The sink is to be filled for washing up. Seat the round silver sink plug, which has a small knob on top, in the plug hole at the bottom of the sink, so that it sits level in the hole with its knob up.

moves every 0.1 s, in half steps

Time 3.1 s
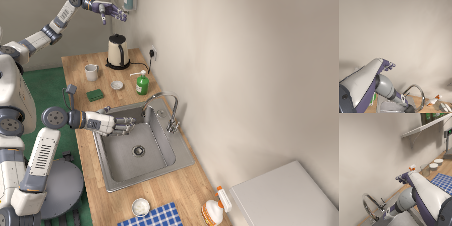C550 R477662376548550572585492449096t515488623i521606624m504606625r487607622l472604602e415687287 L451648521559533426420509441096t515512623i521394624m504394625r487393622l472396602e351700548

Re500496500 L500494500
hold
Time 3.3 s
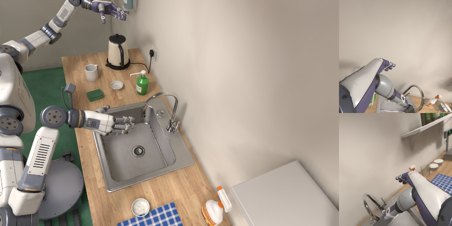C550 R477662376548550572586492449096t515488623i521606624m504606625r487607622l472604602e414686287 L451647521559533426420509441096t515512623i521394624m504394625r487393622l472396602e351699548

hold
hold
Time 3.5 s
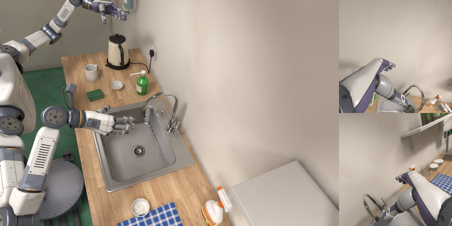C550 R477662376548551572586492449096t515488623i521606624m504606625r487607622l472604602e414686287 L452648521559533426420509441096t515512623i521394624m504394625r487393622l472396602e351699548

L498498500
B500499499
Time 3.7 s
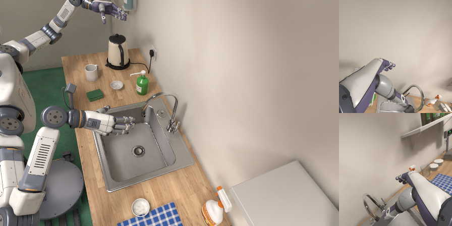C550 R477662376548550572586492449096t515488623i521606624m504606625r487607622l472604602e415686287 L451647521559533426420509441096t515512623i521394624m504394625r487393622l472396602e351699548

B500493489
B500482473
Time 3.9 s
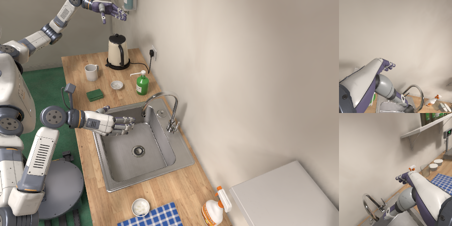C550 R477662375548551571585492448096t515488623i521606624m504606625r487607622l472604602e414686286 L452648520558533425419509441096t515512623i521394624m504394625r487393622l472396602e353699547

B500473459
B501471456
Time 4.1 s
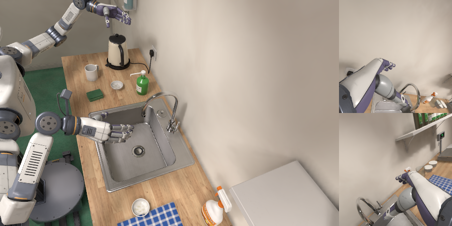C550 R477661367551551569583492445096t515488623i521606624m504606625r487607622l472604602e409686277 L458648513555532423417509445096t515512623i521394624m504394625r487393622l472396602e362699541

B502477465
hold
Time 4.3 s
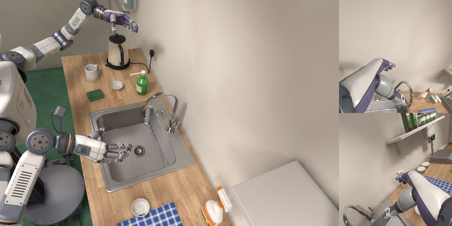C550 R478662346556550566579493439096t515488623i521606624m504606625r487607622l472604602e404686268 L470647492549534419413509451096t515512623i521394624m504394625r487393622l472396602e373699534

hold
hold
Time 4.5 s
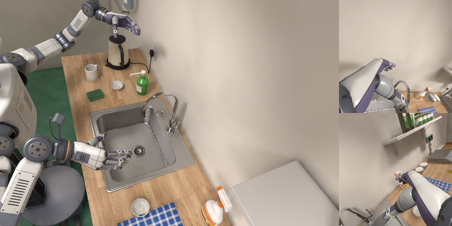C550 R478662345556550566578493438096t515488623i521606624m504606625r487607622l472604602e403686267 L471647491548534419413509452096t515512623i521394624m504394625r487393622l472396602e374699533

hold
hold
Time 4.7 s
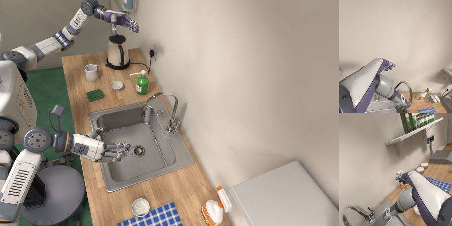C550 R476661350556551565578492439096t515488623i521606624m504606625r487607622l472604602e403686268 L468648497549532419413509451096t515512623i521394624m504394625r487393622l472396602e373699534

hold
hold
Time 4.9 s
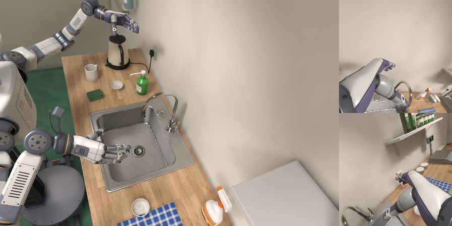C550 R477662347556550565578492438096t515488623i521606624m504606625r487607622l472604602e403686268 L469647494549533419413509451096t515512623i521394624m504394625r487393622l472396602e373699534

hold
hold
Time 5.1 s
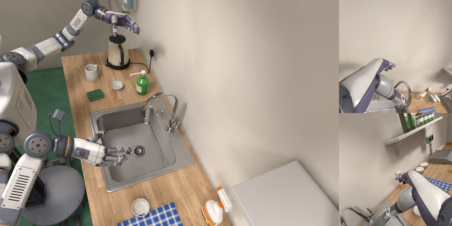C550 R477662347556550565578492438096t515488623i521606624m504606625r487607622l472604602e403686267 L470647493549533419413509451096t515512623i521394624m504394625r487393622l472396602e373699534

hold
hold
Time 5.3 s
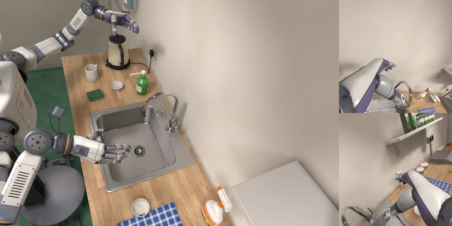C550 R477662348556551565578492438096t515488623i521606624m504606625r487607622l472604602e403686268 L469648495549533419413509451096t515512623i521394624m504394625r487393622l472396602e373699534

Lm500502500
Li498500500m500519499r500511501l500502501
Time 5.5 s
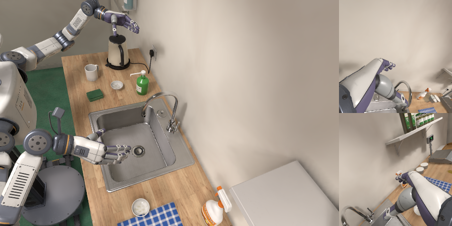C550 R477662347556550565578492438096t515488623i521606624m504606625r487607622l472604602e403686268 L469647494549533419413509451096t515512623i521394624m504394625r487393622l472396602e373699534

Li496500500m500544485r500542494l502524507
Li495500500m502554462r502563467l506554496
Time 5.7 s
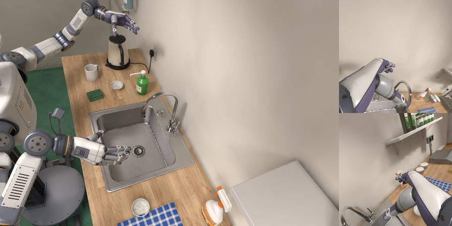C550 R477662347556550565578492438096t515488623i521606624m504606625r487607622l472604602e403686267 L469647494549533419413509451091t515512623i519395624m504418622r487411622l472403606e373699534

Lm502539457r503549448l507560468
Li498500500m502516470l505537455
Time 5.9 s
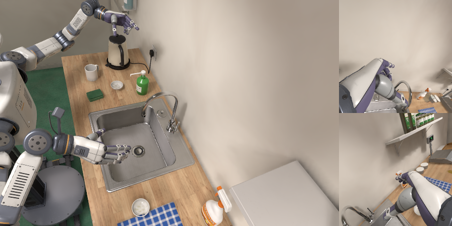C550 R477662348556551565578492438096t515488623i521606624m504606625r487607622l472604602e403686268 L469647494549533419413509451073t515512623i516396624m505453590r489458589l477452596e373699534

Ll501510466
Lm500501494l500500486
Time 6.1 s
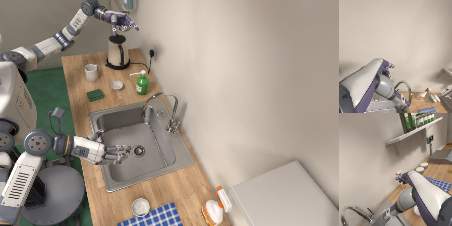C550 R477662347556550565578492438096t515488623i521606624m504606625r487607622l472604602e403686268 L469647494549533419413509451072t515512623i515395624m506456579r490460571l479462566e373699534

Lt500499500i500501500m500500496r500499495l500499494
L508512499502498502500t500488501i500511501m500500497
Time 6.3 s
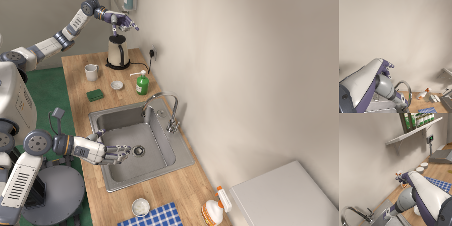C550 R477662347556550565578492438096t515488623i521606624m504606625r487607622l472604602e403686268 L469647494549533419413509451071t515512623i515395624m506456576r490460569l479462562e373699534

L519532495503496505500t500485501i500513501r500500497
L534556489507490509500t500486501i500515501
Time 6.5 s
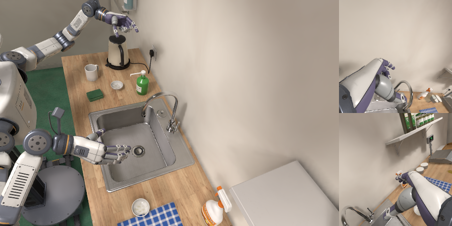C550 R477662348556550565578492438096t515488623i521606624m504606625r487607622l472604602e403686268 L471650494549534420414509450056t515502624i515405625m506456574r490460566l479461560e374700534

L547576484510486514500t500487500i500514500
L555590482512482518500t500487500i500513500
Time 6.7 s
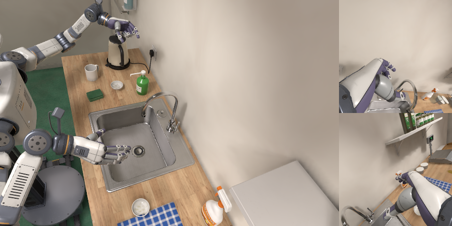C550 R477662348556550565578492438096t515488623i521606624m504606625r487607622l472604602e403686268 L476658492551539424416507446044t515494625i515414625m506456574r490460566l479461560e375701533

L555592482513480520500t500487500i500512500
L555592482515478520500t500489500i500511500
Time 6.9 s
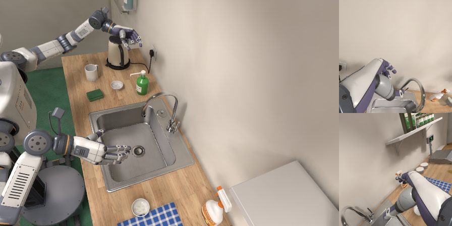C550 R477662347556550565578492438096t515488623i521606624m504606625r487607622l472604602e403686268 L480665491553544428418504443035t515488624i515420625m506456574r490460566l479461560e377703531

L551590481517478521500t500492500i500505500
L551594479517476523500t500498500i500503500
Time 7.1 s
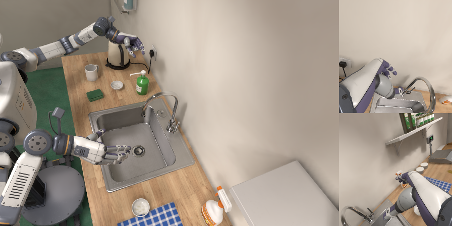C550 R477662348556550565578492438096t515488623i521606624m504606625r487607622l472604602e403686268 L487677489555554436424501435023t515480624i516427625m506456574r490460566l479461560e381704529

L549594479517476525500t500498500
L547594480517476523500t500493498i500510498m500500499r500500499l500499499
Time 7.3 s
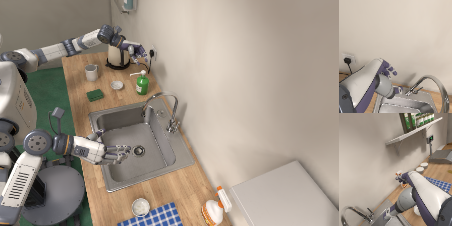C550 R477662348556550565578492438096t515488623i521606624m504606625r487607622l472604602e403686268 L492687487555562444429499429022t515479625i516428625m506456574r490460566l479461560e386705526

L545596480517478523500t500498500i500502500m501500500r499500500l500499500e545508468
L543596480515478520500t501490498i501510498m500500498r500500498l500500499e543510466
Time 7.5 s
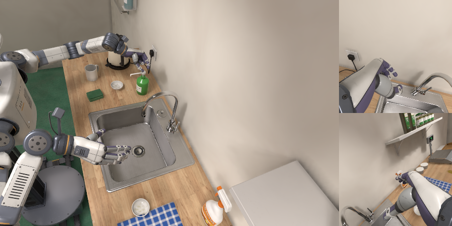C550 R477662347556550565578492438096t515488623i521606624m504606625r487607622l472604602e403686268 L497697486554570453435498424015t515475624i516433624m506456574r490460566l478461559e390706523

L541598482515478520500t500502501i500496501m500500501r500500501l501500500e544514462
L539600483514480518500r500500501e542522458
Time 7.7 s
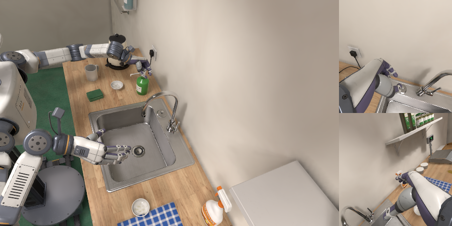C550 R477662348556550565578492438096t515488623i521606624m504606625r487607622l472604602e403686267 L500705484553574458440498420011t516472623i516436624m506456573r490460565l478461559e395707519

L539600483514484518500i499494501e538522457
L537602483512484516500e536522457
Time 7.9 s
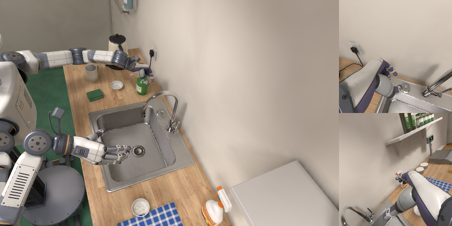C550 R477662347556550565578492438096t515488623i521606624m504606625r487607622l472604602e403686268 L505718483549581467447498415018t515476624i516430625m506456575r490460566l479461559e399710515

L535600483510486514500t500501500e532524456
L533604484509486511500e531526454
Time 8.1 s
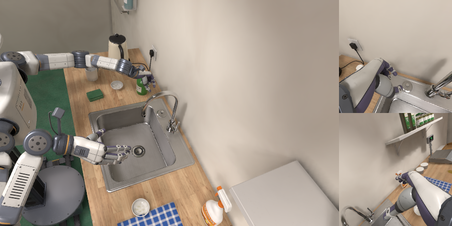C550 R477662348556550565578492438096t515488623i521606624m504606625r487607622l472604602e404687268 L507726482548583472450499413019t515477625i515429625m506456575r490460566l479461559e403712510

L532604486509488511500
L528598488507492507500
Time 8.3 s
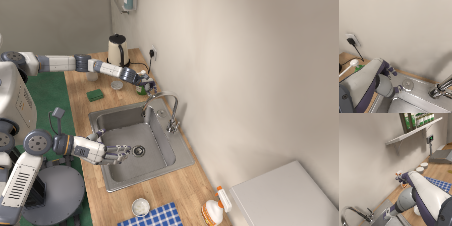C550 R477662347556551565578492438096t515488623i521606624m504606625r487607622l472604602e404686268 L511739480544587477455499411019t515477624i515429625m506456575r490460566l479461559e405715505

L524588489
L517572492
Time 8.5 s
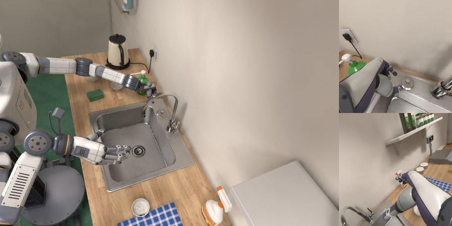C550 R477662347556550565578492438096t515488623i521606624m504606625r487607622l472604602e403686268 L514749479543588479456500410019t515477624i515429625m506456575r490460566l479461559e407718501

L513554494
L508534497
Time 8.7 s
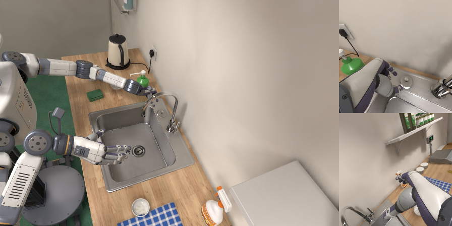C550 R477662348556551565578492438096t515488623i521606624m504606625r487607622l472604602e403686268 L515755478544588479456500410019t515477624i515429625m506456575r490460566l479461559e407721499

hold
L500502500
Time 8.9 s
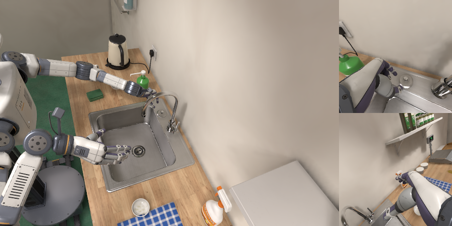C550 R477662348556550565578492438096t515488623i521606624m504606625r487607622l472604602e403686268 L516757478544587479456500410019t515477624i515429625m506456575r490460566l479461559e407721498

hold
hold
L515514506
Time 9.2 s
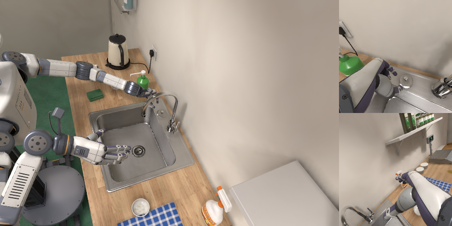C550 R477662348556550565578492438096t515488623i521606624m504606625r487607622l472604602e403686268 L516757478544587479456500410019t515477624i515429625m506456575r490460566l479461559e407721498

L533530511
L545548508e528494461
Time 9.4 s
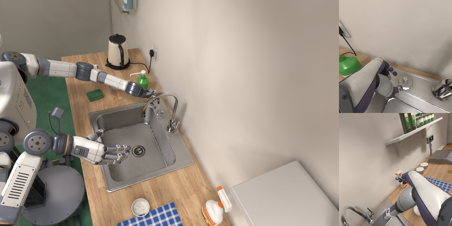C550 R477662348556550565578492438096t515488623i521606624m504606625r487607622l472604602e403686268 L519760479544587479456500410019t515477624i515429625m506456575r490460566l479461559e409721496

L550558503
L541556498
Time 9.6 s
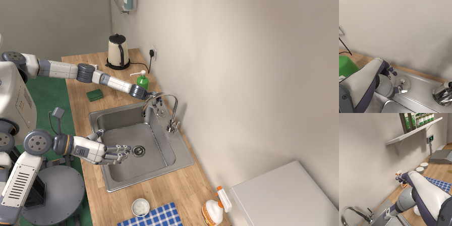C550 R477662348556551565578492438096t515488623i521606624m504606625r487607622l472604602e404686268 L524765480544588479456500410019t515477624i515429625m506456575r490460566l479461559e412721491

L527550496
L515536496
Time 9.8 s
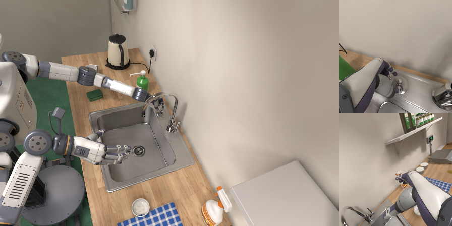C550 R477662347556551565578492438096t515488623i521606624m504606625r487607622l472604602e404686268 L527771479544587479456500410019t515477624i515429625m506456575r490460566l479461559e414721486

L506526499
L502514500
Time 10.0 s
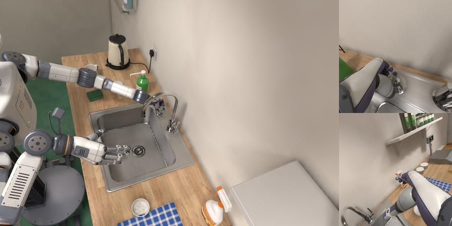C550 R477662347556550565578492438096t515488623i521606624m504606625r487607622l472604602e404686268 L528773479544587479456500410019t515477624i515429625m506456575r490460566l479461559e415722484

L500506500
hold
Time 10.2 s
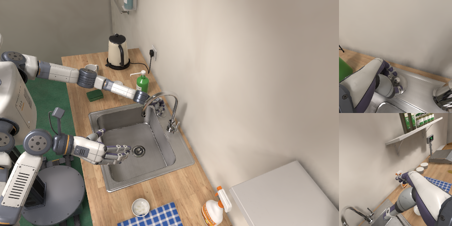C550 R477662348556550565578492438096t515488623i521606624m504606625r487607622l472604602e404686268 L528774479544587479456500410019t515477624i515429625m506456575r490460566l479461559e415722483

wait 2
L500502500t500495500i500505500
hold
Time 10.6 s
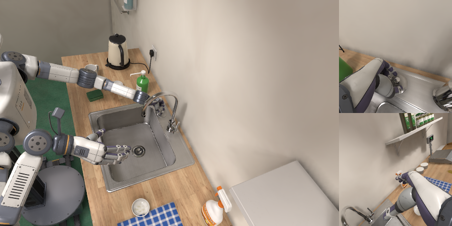C550 R477662348556550565578492438096t515488623i521606624m504606625r487607622l472604602e404686268 L528774479544587479456500410018t515476624i515430625m506456575r490460566l479461559e415722483

L500502500t500495500i500505500
Lt500495500i500505500
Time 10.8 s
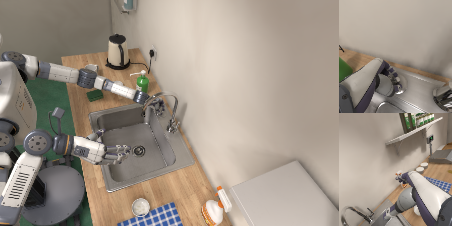C550 R477662348556550565578492438096t515488623i521606624m504606625r487607622l472604602e404686268 L528774479544587479456500410012t515472624i515434625m506456575r490460566l479461559e415722483

Lt500496500i500505500
Lt500496500i500505500
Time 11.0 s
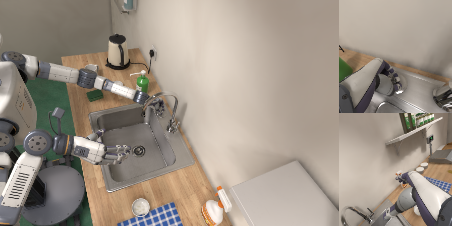C550 R477662347556550565578492438096t515488623i521606624m504606625r487607622l472604602e404686268 L528774479544587479456500410009t515470625i515436626m506456575r490460566l479461559e415722483

Lt500497499i500504499
Lt500490497i501510497m500500497r500499498l500500499
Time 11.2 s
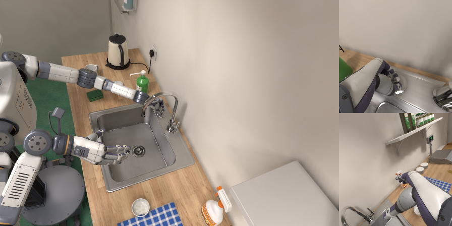C550 R477662348556550565578492438096t515488623i521606624m504606625r487607622l472604602e404686268 L528774479544587479456500410008t515470625i515437626m506456575r490460566l479461559e415722483

Lt501484494i503515494r500500497l500500497
Lt502482494i503517494m500500497r500500497
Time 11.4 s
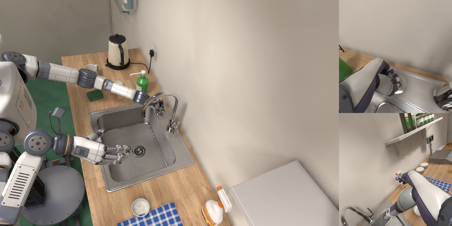C550 R477662348556550565578492438096t515488623i521606624m504606625r487607622l472604602e404686268 L528775479544587479456500410007t515469624i515438625m506456572r490460565l479461558e415722483

Lt502482494i503518494m500500497r500500497l501500497
L500498500t502482494m500500497r500500497
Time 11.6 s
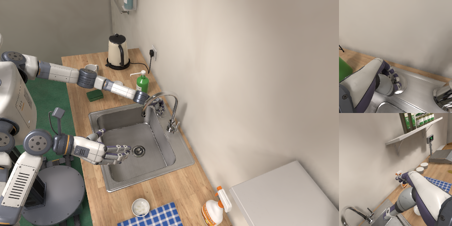C550 R477662348556550565578492438096t515488623i521606624m504606625r487607622l472604602e404686268 L528775479544587479456500410006t515468624i516439625m506456571r490460563l479461557e415722483

L500496500i503518493m500500497r500500497l501499498
L496488497m500500497r500500497l500500498
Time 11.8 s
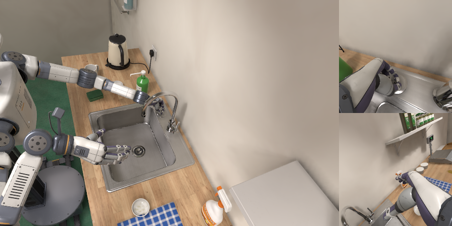C550 R477662348556550565578492438096t515488623i521606624m504606625r487607622l472604602e404686268 L528774479544587479456500410006t515468624i516439625m507456569r490460561l479460555e415722483

L491478493t501487497i501512496m500500497l500500498
L476472484500502500500t501491498i500507498m500500497r500499497l500500498
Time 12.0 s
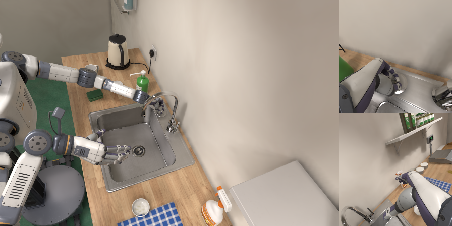C550 R477662348556550565578492438096t515488623i521606624m504606625r487607622l472604602e404686268 L527772478544587479456500410006t515469624i516439625m507456567r490460559l479460553e414722485

L460472472500506500500m500500497l500499498
L443480458500514500500m500500497
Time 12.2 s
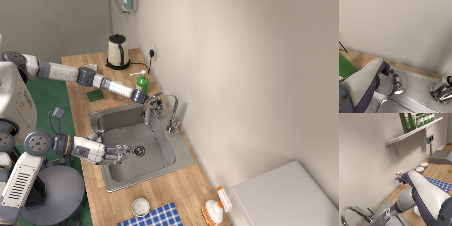C550 R477662347556550565578492438096t515488623i521606624m504606625r487607622l472604602e403686268 L524769476543587479455500411007t515469624i515438625m507456565r490459558l479460552e412723489

L433492444500522500500t502489497i502511497m500499498r500499499l500499499e458520555
L430512438500530502500t502487496i502513496l500499499
